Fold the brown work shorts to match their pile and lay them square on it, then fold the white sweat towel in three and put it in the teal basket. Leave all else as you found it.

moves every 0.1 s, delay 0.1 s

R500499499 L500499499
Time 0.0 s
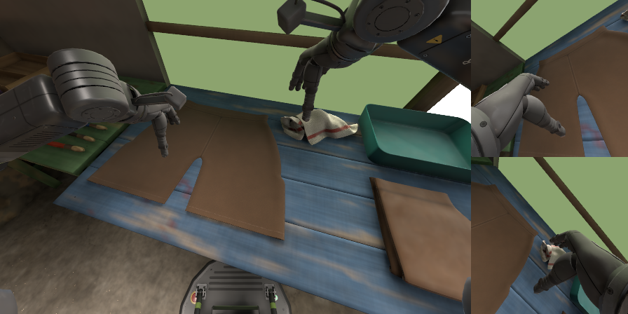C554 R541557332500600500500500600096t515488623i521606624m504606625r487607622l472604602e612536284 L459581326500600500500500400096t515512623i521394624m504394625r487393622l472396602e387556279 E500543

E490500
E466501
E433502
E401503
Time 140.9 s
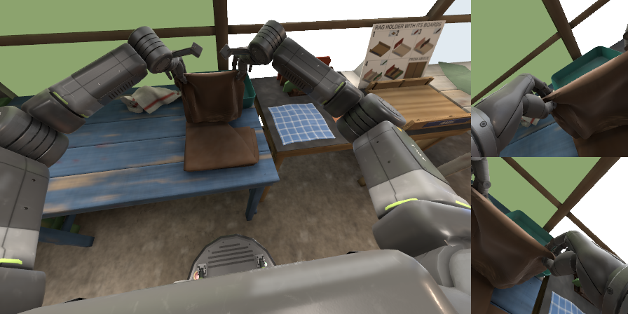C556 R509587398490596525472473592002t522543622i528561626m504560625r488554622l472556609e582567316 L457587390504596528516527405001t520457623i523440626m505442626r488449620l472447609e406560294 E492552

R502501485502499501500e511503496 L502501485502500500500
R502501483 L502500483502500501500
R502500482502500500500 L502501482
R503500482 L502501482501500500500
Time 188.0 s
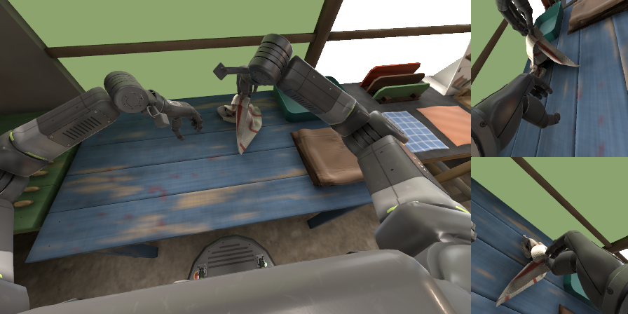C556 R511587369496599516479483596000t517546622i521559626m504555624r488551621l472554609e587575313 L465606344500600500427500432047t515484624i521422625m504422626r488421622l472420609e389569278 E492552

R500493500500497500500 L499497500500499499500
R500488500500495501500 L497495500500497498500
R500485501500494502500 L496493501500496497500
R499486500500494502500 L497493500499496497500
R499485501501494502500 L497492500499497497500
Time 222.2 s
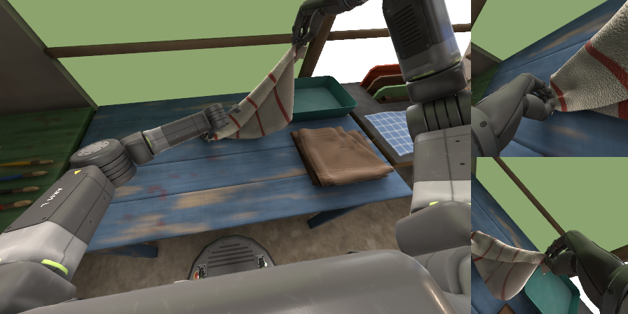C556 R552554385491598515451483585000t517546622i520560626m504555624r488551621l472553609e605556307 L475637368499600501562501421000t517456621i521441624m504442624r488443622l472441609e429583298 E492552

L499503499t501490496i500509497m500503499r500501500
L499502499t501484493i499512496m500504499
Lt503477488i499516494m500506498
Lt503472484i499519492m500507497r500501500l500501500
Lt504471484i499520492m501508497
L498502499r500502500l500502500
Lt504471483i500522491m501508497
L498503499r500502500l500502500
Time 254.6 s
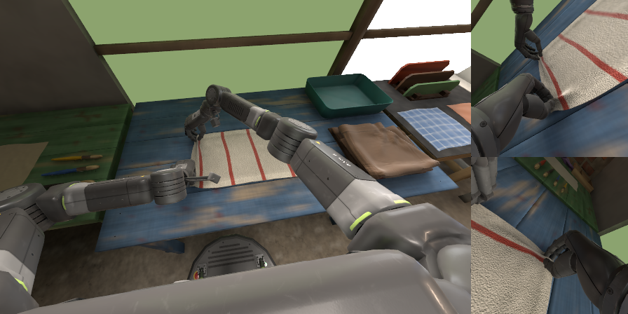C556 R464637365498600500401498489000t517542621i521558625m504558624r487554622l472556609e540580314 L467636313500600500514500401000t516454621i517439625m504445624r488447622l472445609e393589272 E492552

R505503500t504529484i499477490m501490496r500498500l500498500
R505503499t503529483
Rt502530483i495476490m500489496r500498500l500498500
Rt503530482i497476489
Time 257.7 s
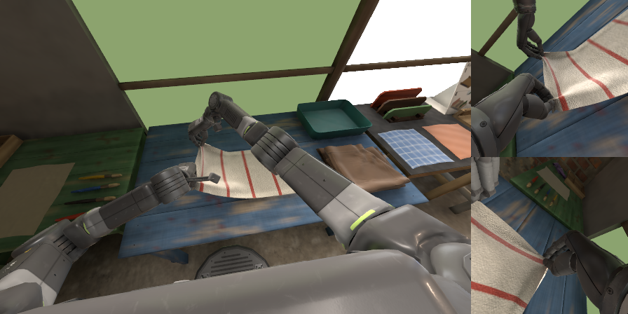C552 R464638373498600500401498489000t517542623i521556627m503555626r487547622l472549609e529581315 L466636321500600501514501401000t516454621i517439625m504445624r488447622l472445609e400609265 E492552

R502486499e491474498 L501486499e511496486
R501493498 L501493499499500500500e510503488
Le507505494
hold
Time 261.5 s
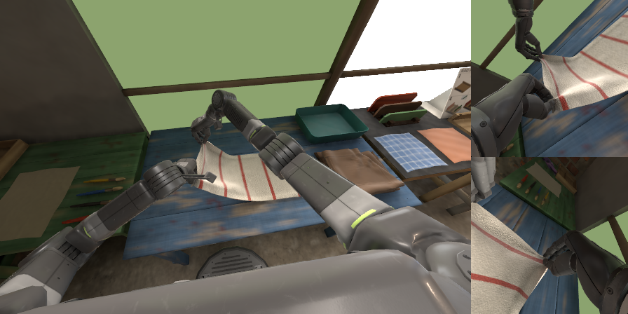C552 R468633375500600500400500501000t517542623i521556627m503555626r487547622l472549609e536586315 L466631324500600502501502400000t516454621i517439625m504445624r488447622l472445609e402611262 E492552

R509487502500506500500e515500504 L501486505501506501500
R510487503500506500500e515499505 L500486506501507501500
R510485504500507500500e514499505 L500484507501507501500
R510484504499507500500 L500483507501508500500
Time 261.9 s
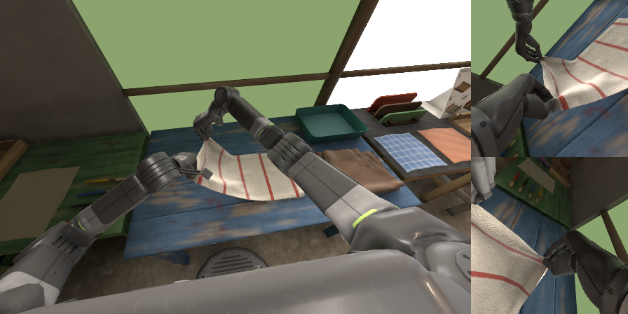C552 R471629377500600500401500510000t517542623i521556627m503555626r487547622l472549609e542586316 L465626327499600503491503400000t516454621i517439625m504445624r488447622l472445609e400608265 E492552

R511483504499508500500 L501482508501508500500
R512482505500508500500 L500482509501508500500
R512482505500508500500 L500481510501508500500
R513481506501509500500 L500479510502509501500
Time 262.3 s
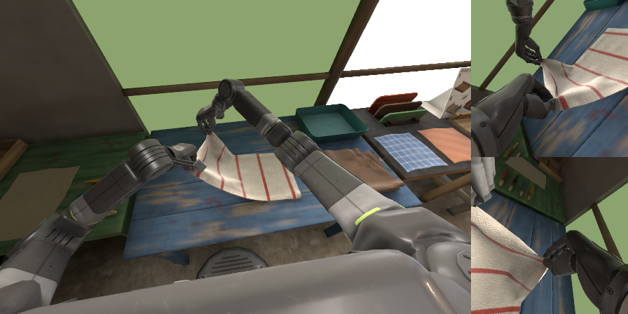C552 R475623379500600500402500520000t517542623i521556627m503555626r487547622l472549609e546586317 L465620330499600505481504402000t516454621i516439625m504445624r488447622l472445609e399605268 E492552

R515480506501510500500 L500478511503510501500
R517479506502512501500 L499476513504511501500
R518477507502513501500 L499475515504511501500
R519477508502513501500 L499474516504511501500
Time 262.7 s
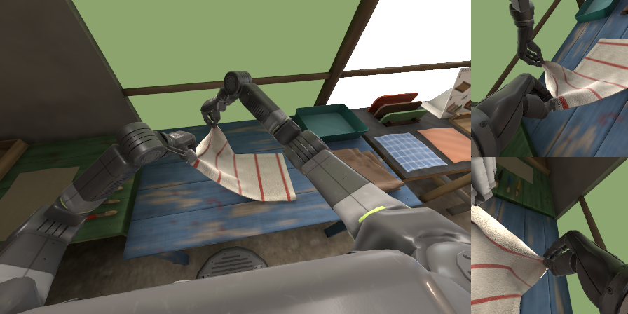C552 R480615382499600502406499534000t517542623i521556627m503555626r487547622l472549609e552586318 L465611336499600509467508406000t516454621i516439625m504445624r488447622l472445609e397600271 E492552

R519475509502513501500 L498473518504511501500
R521475510502514501500 L498472520505511501500
R521474510503514500500 L498471521505511501500
R520473509503514500500 L498470522505512501500
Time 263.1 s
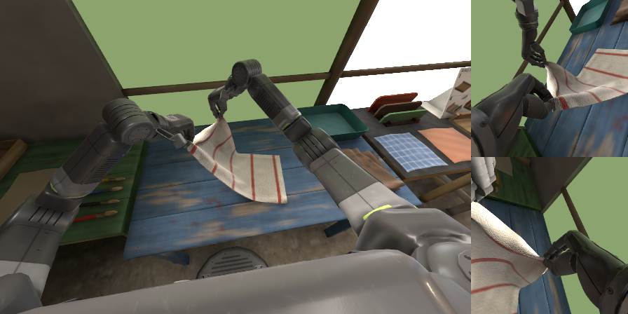C552 R488606386499600505414496551000t516542623i521556627m503555626r487547622l472549609e558585319 L464600344499599515453513412000t516454621i516439625m504445624r488447622l472445609e396594276 E492552

R518472509502514501500 L497470522505512501500
R517472509502514501500 L497469524505512501500
R516470510503514502500 L497469525506512502500
R515470509504514503500 L498469526508511503500
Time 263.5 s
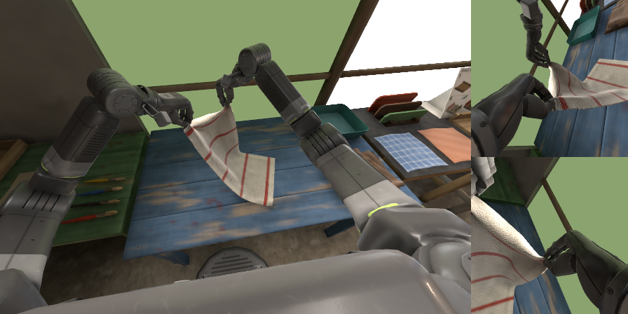C552 R495595390499600508426494567000t516542623i521556627m503556626r487547622l472549609e562582320 L462588354501598521439517423000t517454621i516439625m504445624r488447622l472445609e397588281 E492552

R515469509505514503500 L498469527509510504500
R515469508505514503500 L498468528509510504500
R514469508505514503500 L498469528508510504500
R512469508505514503500 L497469528509510504500
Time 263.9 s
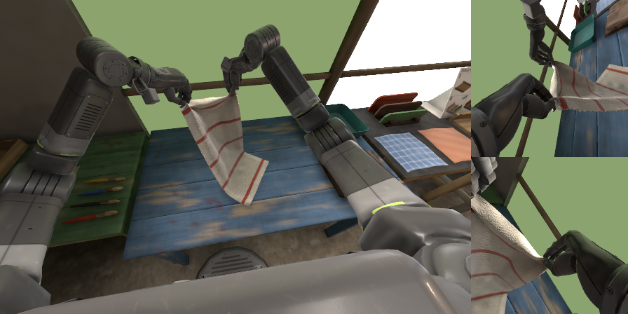C552 R501581395496599516443485581000t516542623i521556627m503556626r487547622l472549609e565577321 L461575367499594533426522436000t517454621i516439625m504445624r488447622l472445609e400578289 E492552

R510468509505514503500 L497469529509510503500
R508470508504513502500 L497471528508510503500m501509496
R505471508504512502500i498473487e496483504 L497472526508510503500
R504473508504512503500e495483504 L497472524508509503500
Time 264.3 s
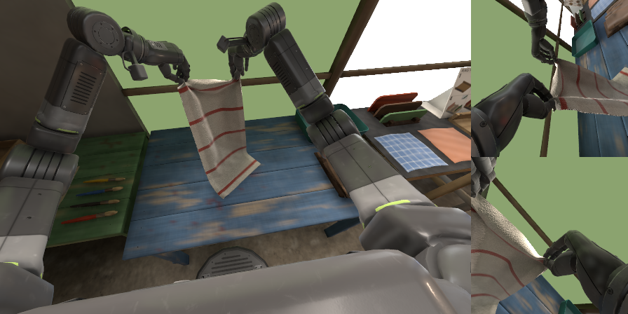C552 R505569399496597523459478589000t516542623i521556627m503556626r487547622l472549609e564571322 L460563379501590543417525450000t517453621i516439625m504445624r488447622l472445609e405570295 E492552

R502474508504510503500 L497473522508506503500i504525490
R501474508504507502500 L497474521508504503500
R500475508504505502500 L497476519508502502500i504525490
R500476508505505502500 L498477518508501501500r500501500l500501500
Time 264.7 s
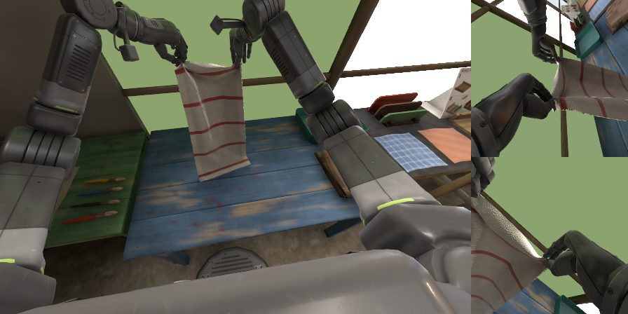C552 R505561403496596527469473591000t516542623i522555627m503556626r487547622l472549609e562567323 L458555388501586551413526458000t517454621i515439625m504446624r488447622l472445609e409565298 E492552

R499478508505504502500 L498478517507501501500
R500479509504504502500 L498479516507502501500t500470482i498526489
R500479509504504502500 L497479516507502501500
R500480508504504502500 L498481515506501501500
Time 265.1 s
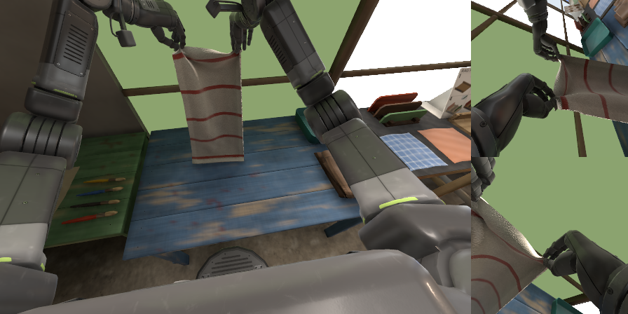C552 R505552407495594533476467591000t516542623i522555627m503556626r487547622l472549609e560562324 L457546396501580559412529463000t522453621i523439626m505449622r488448622l472446609e413559301 E492552

R499481508503503502500 L498481513506501501500m500506498r500501500l500501500
R500482508503503502500 L499482512506501502500
R499482508503503502500 L498483512506501502500m500506497
R499483507503504501500 L498484511505501501500t499469481i497527489
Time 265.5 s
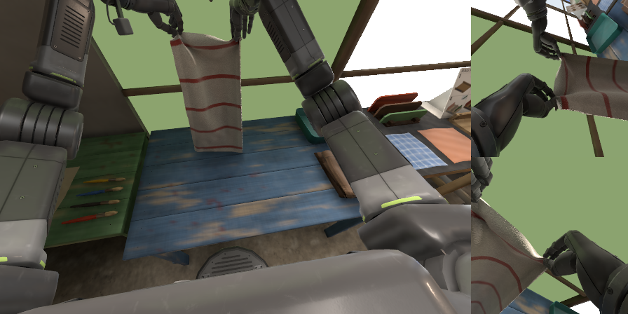C552 R504545411494592538481462591000t516542623i522555627m503556627r487547622l472549609e556555324 L456538403500575566410530467000t522453621i523439626m504450623r488449622l472447609e418552303 E492552

R499483508503504501500 L498484511505501500500
R500485508503503501500 L498484510505501501500i498527488r500501500
R499485507503503502500 L499485510505501501500i500528488
R500486506503503502500 L499486509505500501500
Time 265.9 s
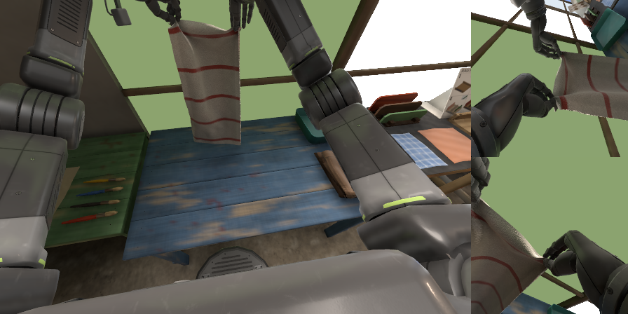C552 R504539415494591541486458590000t516542623i522555627m503556627r487547622l472549609e552550324 L455532408501570571410531471000t520453622i520438627m504451622r488450622l472447609e422546305 E492552

R500490504 L500491505503500501500
hold
hold
hold
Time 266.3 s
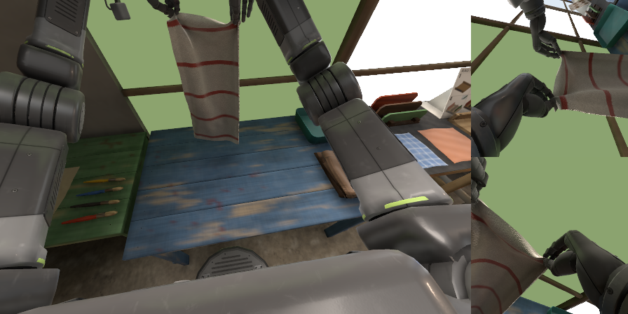C552 R503536417494590543488457589000t516542623i522555627m503556627r487547622l472549609e551548324 L455530410500569573409531471000t520453622i520438627m504451622r488450622l472447609e424543305 E492552

hold
hold
L501498497
L501498496
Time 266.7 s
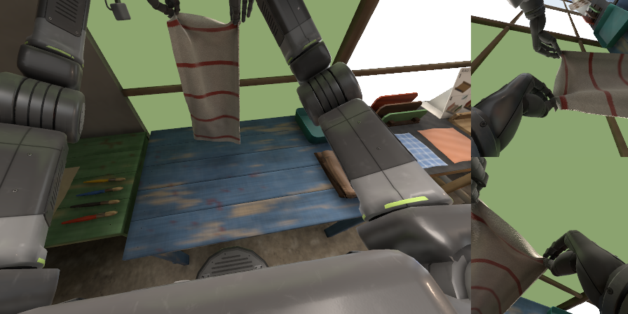C552 R503536417494590543488457589000t516542623i522555627m503556627r487547622l472549609e551548324 L455530410500569573409531471000t520453622i520438627m504451622r488450622l472447609e424543305 E492552

hold
hold
hold
hold
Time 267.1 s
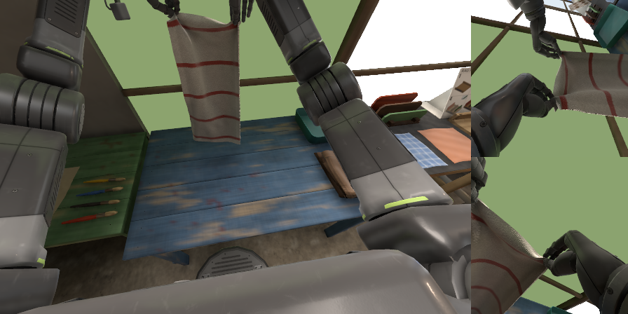C552 R503536417494590543488457589000t516542623i522555627m503556627r487547622l472549609e551548324 L455530409500569573409531471000t520453622i520438627m504451622r488450622l472447609e424544305 E492552

hold
R501498498
hold
hold
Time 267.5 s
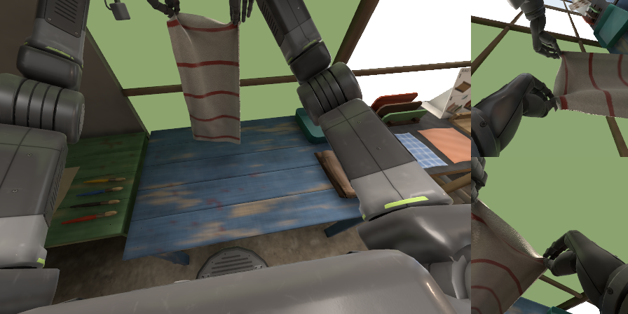C552 R503536417494590543488457589000t516542623i522555627m503556627r487547622l472549609e551548324 L455530409500569573409531471000t520453622i520438627m504451622r488450622l472447609e424544305 E492552

hold
hold
hold
hold
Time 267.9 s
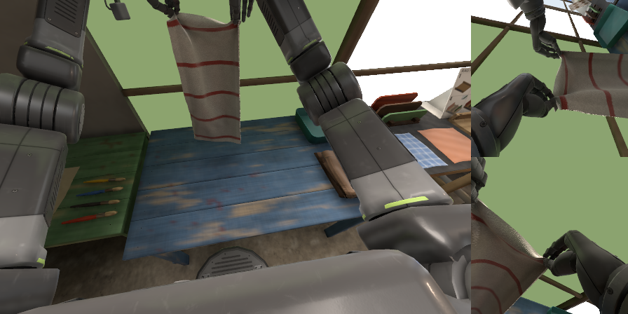C552 R503536417494590543488457589000t516542623i522555627m503556627r487547622l472549609e551548324 L455530409500569573409531471000t520453622i520438627m504451622r488450622l472447609e424544305 E492552

hold
hold
hold
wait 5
R501501501501500500500 L500502501
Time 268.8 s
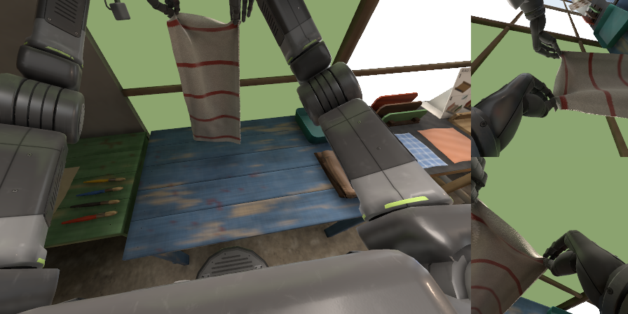C552 R503536417494590543488457589000t516542623i522555627m503556627r487547622l472549609e551548324 L455530409500569573409531471000t520453622i520438627m504451622r488450622l472447609e424544305 E492552

R501502503 L499505504501500500500
R501504504501500500500 L498507505
R500504503502500500500 L498507504
R500505501 L499507502501500500500
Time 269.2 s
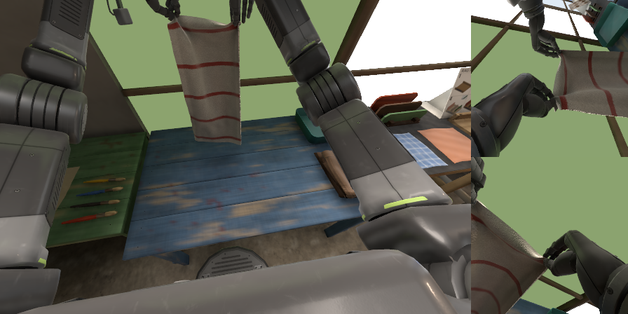C552 R503538419494590544488456589000t516542623i522555627m503556627r487547622l472549609e551548324 L454532411500568573409531472000t520453622i520438627m504451622r488450622l472447609e424544305 E492552

R501506499 L500508499
R502507496 L500509496500500500500
R502509493499500500500 L501510493498501500500
R502510487497500500500 L502511487496501501500
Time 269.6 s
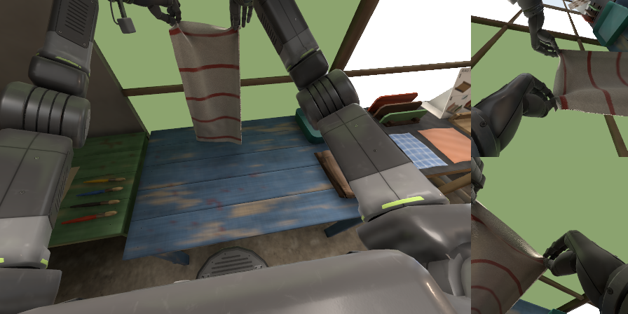C552 R504541418494589545488455588000t516542623i522555627m503556627r487547622l472549609e552551324 L454536412501568573409531472000t520453622i520438627m504451622r488450622l472447609e424547305 E492552

R503513482496500500500 L503512481495501501500
R504514478496500500500 L503514477495502501500
R504516476496500499500 L504515475495502501500
R504517474496500499500e514517499 L504516474494502501500
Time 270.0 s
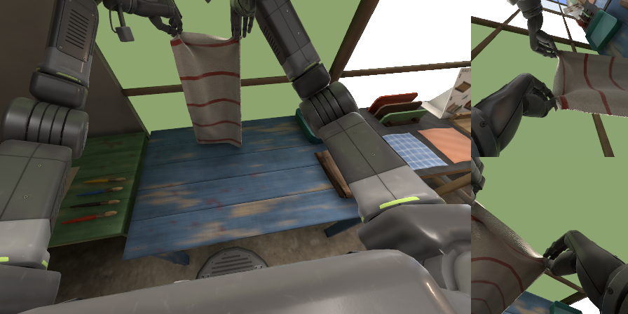C552 R505547412494591540488459590000t516542623i522555627m503556627r487547622l472549609e555558324 L455542404501572569408528472000t520453622i520438627m504451622r488450622l472447609e419553304 E492552

R504518473495500499500 L504518474493502502500e485514492
R505520472494500499500 L504519472493502502500
R504521471494500499500 L505519471492502502500l500501500
R505521471495500499500 L505521470492502502500
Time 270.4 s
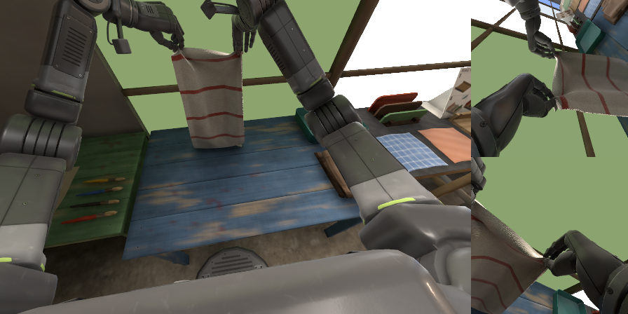C552 R506556400496594534487466593000t516542623i522555627m503556627r487547622l472549609e562567323 L457551392501579561407523472000t520453622i520438627m504451622r488450622l472448609e411561300 E492552

R505521471495500499500 L504521471492502502500
R505521472495500500500 L504521472493502502500
R504521474494500500500 L504520474493502502500
R504521476494500499500 L504520476493502501500
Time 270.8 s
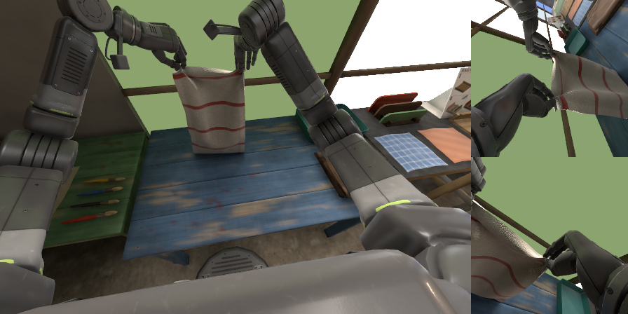C552 R508564390496596528487471595000t516542623i522555627m503556626r487547622l472549609e566573322 L458559383500584554406518472000t520453622i520438627m504451622r488450622l472448609e407566297 E492552

R504520477495500499500 L504519477492502501500
R503519478496500499500 L504519479493502501500
R503518480496500499500 L503517480494502502500
R503518482496500499500 L503517481494502502500
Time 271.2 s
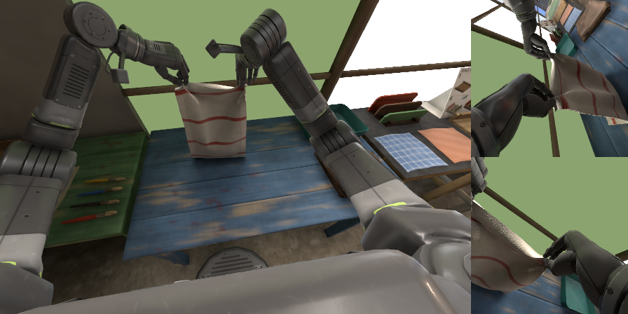C552 R509572381497597522487478597000t516542623i522555627m503556626r487547622l472549609e568579320 L459567374500589546405514473000t520453622i520438627m504451622r488450622l472448609e404570295 E492552

R503516483496500500500 L503516483494502501500
R503515484496500500500 L503515485495501501500
R503514485 L503514486495501501500
R502514486497500499500 L502513486495501501500
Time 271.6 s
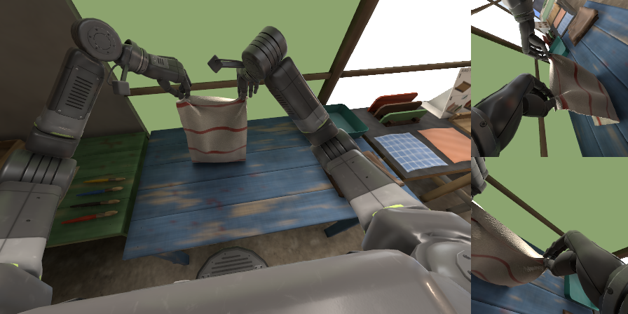C552 R510580374498599517487483598000t516543623i522555627m503556626r487547622l472549609e571586317 L460575367499592538404510474000t520453622i520438627m504451622r488450622l472448609e402575292 E492552

R502513487497500499500e506506496 L502512487496501501500
R502507492 L501507491
R501502496 L501503496499501500500
hold
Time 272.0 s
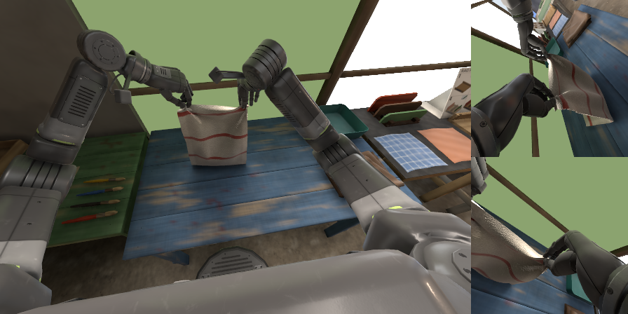C552 R511584371498599515486485598000t516543623i522555627m503556626r487547622l472549609e573588316 L461579363499594535403508475000t520453622i519438627m504451622r488450622l472448609e401577291 E492552

hold
hold
hold
L501498498
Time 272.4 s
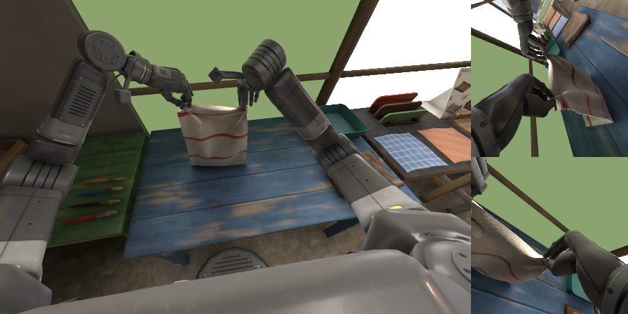C552 R510584370498599514486486598000t516543623i522555627m503556626r487547622l472549609e573588316 L461579363499594534403508476000t520453622i519438627m504451622r488450622l472448609e401577291 E492552

hold
hold
R501499499
hold
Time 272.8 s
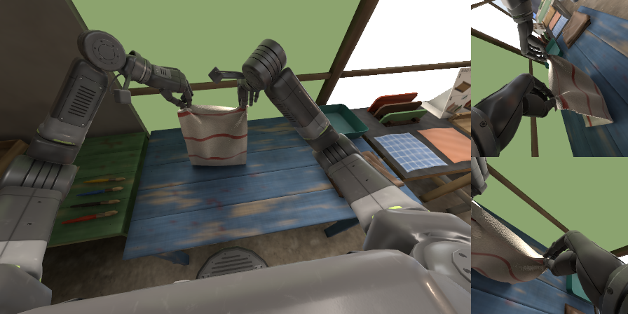C552 R510584370498599514486485598000t516543623i522555627m503556626r487547622l472549609e572588316 L461579363499594534403508476000t520453622i519438627m504451622r488450622l472448609e401577291 E492552

hold
hold
hold
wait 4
R501505492 L501504494498500500500
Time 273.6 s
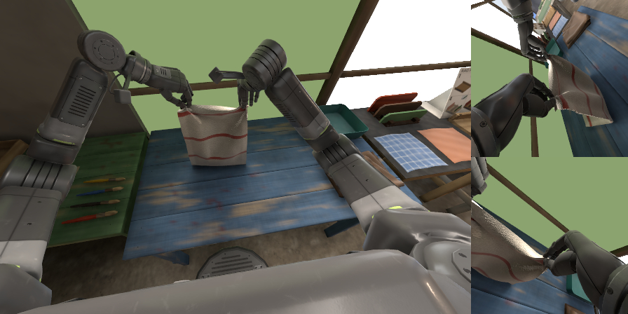C552 R510584370498599514486486598000t516543623i522555627m503556626r487547622l472549609e573588316 L461579363499594534403508476000t520453622i519438627m504451622r488450622l472448609e401577291 E492552

R502511485499501500500 L501510489496501500500
R502514481498502500500 L501514485496501501500
R502513481 L502514485496501501500
R502514481498502500500 L502514485495501500500
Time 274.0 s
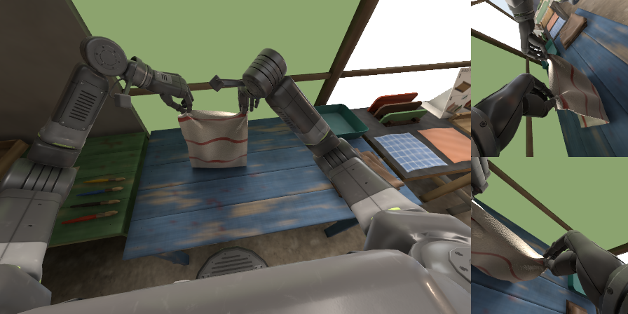C552 R511587366498599513488487598000t516543623i522555627m503556626r487547622l472549609e574591314 L461582360499595531403507476000t520453622i519438627m504451622r488450622l472448609e400579289 E492552

R502514481 L502514486495502500500
R502515481498502500500 L501515485495502500500
R502516480498502500500 L501515485495501500500
R502516480498502500500 L502515484494501500500
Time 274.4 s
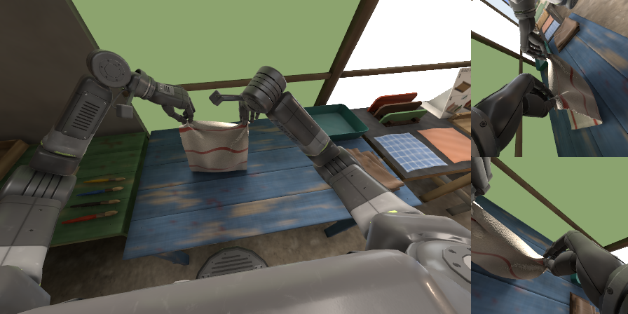C552 R511594359499599511490489599000t516543623i522555627m503556626r487547622l472549609e575596311 L462589354499597525403505478000t520453622i519438627m504451622r488450622l472448609e399582287 E492552

R502515480498502500500 L502515484494502501500
R502516480498502500500 L502516483494502501500
R501516479498502500500 L502516483494502500500
R502517479498502500500 L502517483493502500500
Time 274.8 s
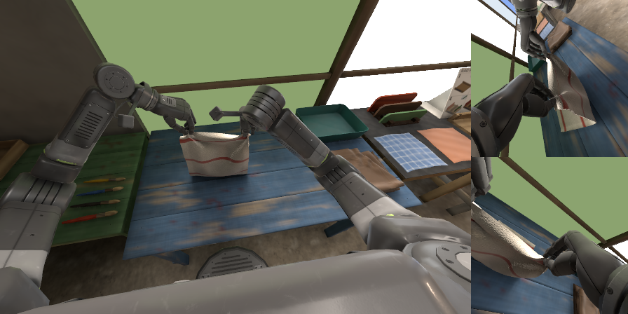C552 R512600351499600509493491599000t516543623i522555627m503556626r487547622l472549609e577601307 L462596348499599517402503479000t520453622i519438627m504451622r488450622l472448609e398585284 E492552

R501518479498502500500 L501517483493502500500
R502518479497502500500 L501518482494502501500
R502518478497502500500 L502518481494502500500
R502519478496501499500 L502518480494502500500
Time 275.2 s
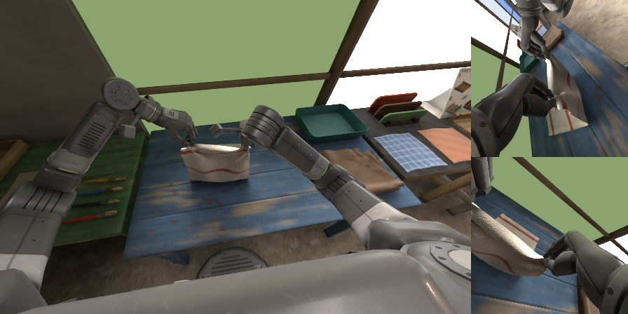C552 R512609342499600505496495600000t516543623i522555627m503556626r487547622l472549609e578607301 L462604340499600507402500482000t520453622i519438627m504451622r488450622l472448609e396589280 E492552

R501519478495500499500 L501519478494501500500
R501519477495500499500e505508491 L501519477495501499500e492507486
R501520476495500499500e508505493 L501520476495502499500
R502520477495500499500e508503493 L501520477495502499500
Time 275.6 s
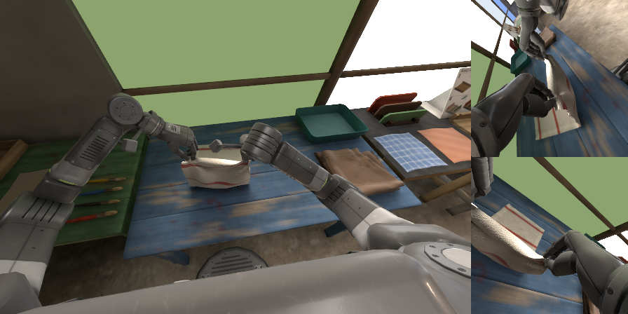C552 R513616334500600500496500600000t516543623i522555627m503556626r487547622l472549609e579611298 L463611332500600500401500484000t520452622i519438627m504451622r488450622l472448609e394592276 E492552

R501519478494500499500e507504492 L502519477494502499500
R501519480494500499500e505506491 L501519479494502499500
R501520481494500499500 L501520481494502499500
R501520484494500500500 L501520484495502499500
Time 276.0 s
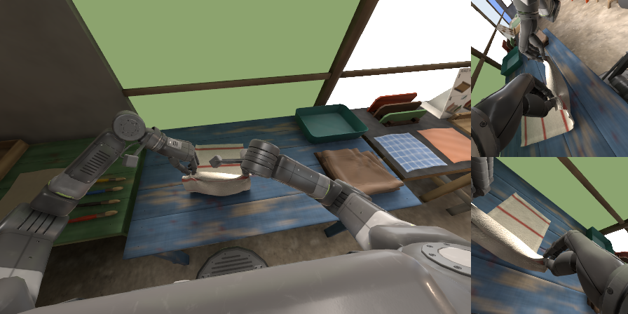C552 R513624325501600493496508600000t516543623i522555627m503556626r487547622l472549609e582612295 L463619323501600492401500487000t520452622i519438627m504451622r488450622l472448609e392595271 E492552

R501519487495500500500 L501518487495502499500
R501517490496500499500 L501517491496501500500
R501517492497500499500 L501517493497500500500
R500517495 L501517496498500500500
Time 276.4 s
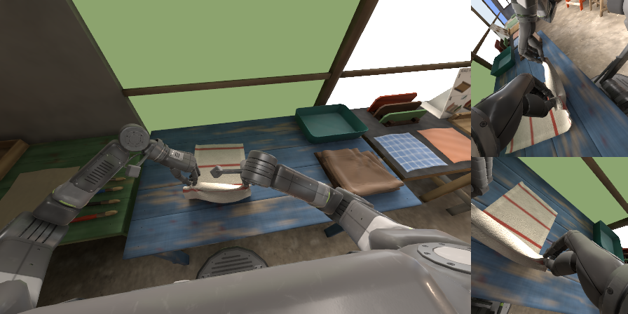C552 R513632320502599486496514599000t516543623i522555627m503556626r487547622l472549609e583616291 L463627318502599485401501489000t520452622i519438627m504451622r488450622l472448609e392598267 E492552

R500517498499500500500 L500517499
R500517504500500500500 L500518506
R501518509501500500500 L500519513502500500500
R501517514502500501500 L500518518503500501500
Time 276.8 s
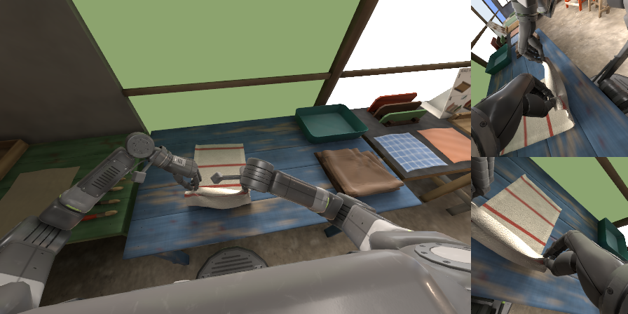C552 R513639319502599484496516599000t516543623i522555627m503556626r487547622l472549609e585617288 L463635318502599483401500489000t520452622i519438627m504451622r488450622l472448609e393601266 E492552

R500517515503500501500 L500518519503500501500
R500516516503501501500 L500516519503500501500
R500515516503500500500 L499516519504500500500
R500513517503500500500e503498502 L499514519504500500500
